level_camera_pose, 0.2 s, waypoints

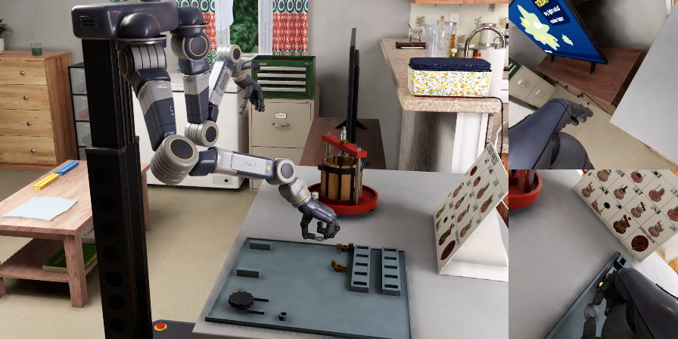R 176 682 1415, 0 100 0, 100 0 4, 12, tips 18 28 107, 18 65 108, 6 45 65, -10 42 58, -22 41 52. L -12 460 2077, -2 100 -9, -63 -8 -77, 96, tips 15 12 123, 21 -106 124, 4 -106 125, -13 -107 122, -28 -104 102. Base. Camera 715, 0 32 95, 100 1 0
R544670604500600500600500504012t500500500i500500500m500500500r500500500l500500500 L497615769498600491437492423096t500500500i500500500m500500500r500500500l500500500 B500500500

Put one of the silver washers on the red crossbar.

R547653619500600500600500504000t499503499i501496498r500499500
